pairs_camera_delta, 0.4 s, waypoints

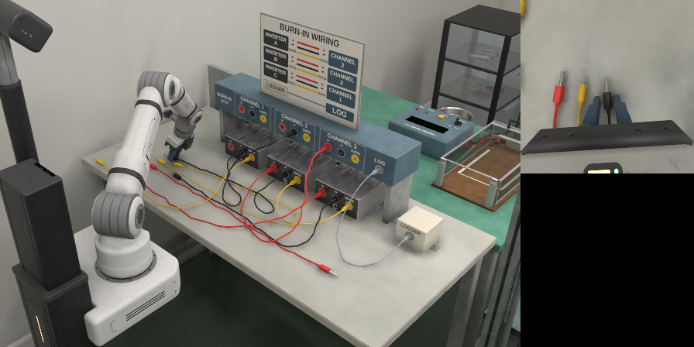R -322 -66 2294, -35 65 67, 54 -44 71, 24. Camera 1173, -1 -85 -53

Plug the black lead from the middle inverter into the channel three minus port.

position x=+0 y=+2 z=+1 grip=-24
